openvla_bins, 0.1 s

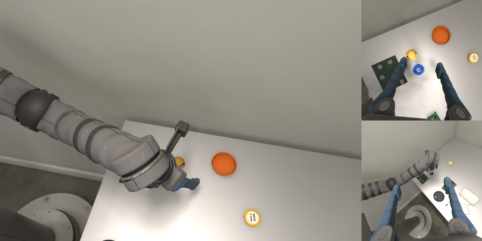R -244 97 246, 46 -13 88, 72 63 -28, 124. L -3 133 643, 27 25 93, 72 59 -37, 85. Camera 685, 2 -55 -83

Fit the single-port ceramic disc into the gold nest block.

128 128 128 128 128 128 255 129 132 132 128 128 128 93
